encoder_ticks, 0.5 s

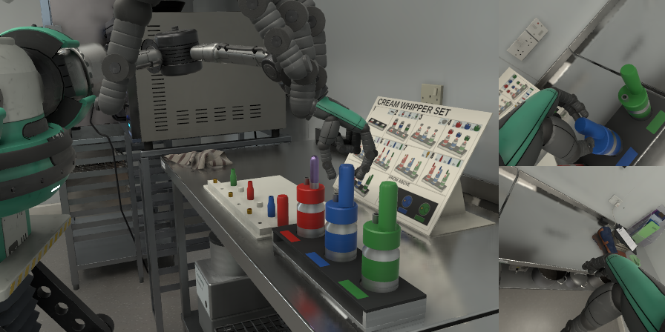R joints 121 96 -74 122 -91 100 -146, 339 -403 398, -1 0 -100, 98 -19 -1, 96, tips 15 -12 123, 21 106 124, 4 106 125, -13 107 122, -28 104 102. L joints 103 41 -100 99 66 -67 64, 558 107 204, -1 -2 -100, -100 2 1, 32, tips 15 -23 124, 24 -70 125, 6 -70 125, -10 -40 66, -22 -40 60. Torso joints 350. Base. Camera 351 -692 426, 5 97 -25, 100 -6 -3
3427,3140,1202,3432,1014,3186,386,96,15,-12,123,21,106,124,4,106,125,-13,107,122,-28,104,102,3224,2509,915,3179,2801,1282,2781,32,15,-23,124,24,-70,125,6,-70,125,-10,-40,66,-22,-40,60,350,0,0,2048

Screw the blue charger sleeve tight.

3428,3139,1202,3433,1015,3187,387,96,15,-12,123,21,106,124,4,106,125,-13,107,122,-28,104,102,3238,2274,882,2971,2846,901,3377,32,15,-23,124,24,-70,125,6,-70,124,-10,-40,66,-22,-40,60,349,0,0,2048
